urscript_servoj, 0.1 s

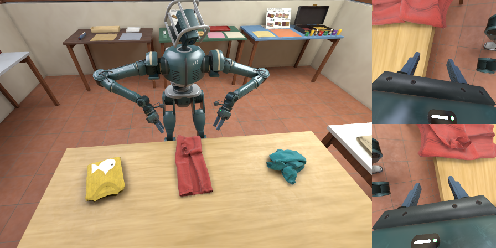R joints 86 74 -109 135 -124 37 -25, 386 -177 58, 42 47 -77, 88 1 48, 68. L joints 53 74 -75 133 -121 44 -33, 388 177 52, 41 -47 -78, -89 0 -46, 68. Torso joints 345. Base. Camera 1156 -108 842, -71 8 -70, 10 99 1
servoj([1.4925, 1.2952, -1.9067, 2.3502, -2.1595, 0.6486, -0.4412]) # right
rq_move(97) # right
servoj([0.9294, 1.2893, -1.3055, 2.3287, -2.1075, 0.7742, -0.5697]) # left
rq_move(98) # left
set_torso([0.345])
set_base([0.000, 0.000, 0.0000])

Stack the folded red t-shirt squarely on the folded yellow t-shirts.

servoj([1.3696, 1.3260, -1.9133, 2.3672, -2.4328, 0.5570, -0.3256]) # right
servoj([0.8253, 1.3099, -1.3300, 2.3485, -2.3383, 0.6655, -0.4893]) # left
